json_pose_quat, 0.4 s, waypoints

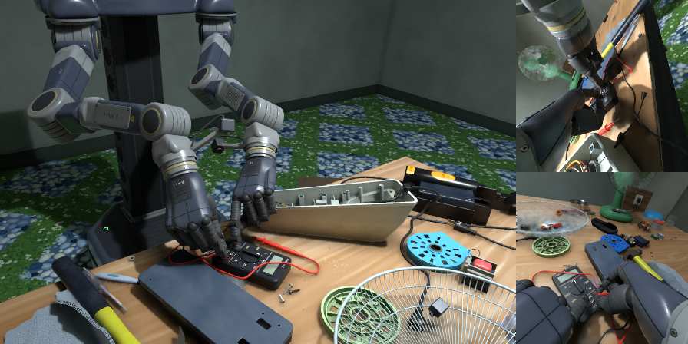R 764 -186 40, 26 33 -91, 83 -56 3, 0, tips 16 39 124, 18 55 125, 6 45 63, -10 42 56, -21 41 51. L 745 -94 24, 40 3 -91, -51 84 -20, 0, tips 32 -78 94, 29 -110 121, 5 -40 64, -10 -38 59, -22 -38 55. Camera 1228 -463 468, -71 53 -46, 58 81 4
{"right": {"position": [0.764, -0.186, 0.040], "rotation": [0.088, -0.859, -0.463, -0.197], "gripper": 0.000, "thumb": [0.016, 0.039, 0.124], "index": [0.018, 0.055, 0.125], "middle": [0.006, 0.045, 0.063], "ring": [-0.010, 0.042, 0.056], "little": [-0.021, 0.041, 0.051]}, "left": {"position": [0.745, -0.094, 0.024], "rotation": [0.202, -0.282, 0.937, -0.044], "gripper": 0.000, "thumb": [0.032, -0.078, 0.094], "index": [0.029, -0.110, 0.121], "middle": [0.005, -0.040, 0.064], "ring": [-0.010, -0.038, 0.059], "little": [-0.022, -0.038, 0.055]}}

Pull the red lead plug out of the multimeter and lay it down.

{"right": {"position": [0.766, -0.188, 0.050], "rotation": [0.087, -0.859, -0.464, -0.201], "thumb": [0.018, 0.062, 0.114], "index": [0.020, 0.033, 0.115], "middle": [0.006, 0.044, 0.063], "ring": [-0.011, 0.042, 0.056]}, "left": {"position": [0.739, -0.092, 0.005], "rotation": [0.193, -0.272, 0.943, -0.011], "thumb": [0.033, -0.078, 0.095], "index": [0.032, -0.086, 0.126], "ring": [-0.009, -0.038, 0.059], "little": [-0.022, -0.037, 0.055]}}
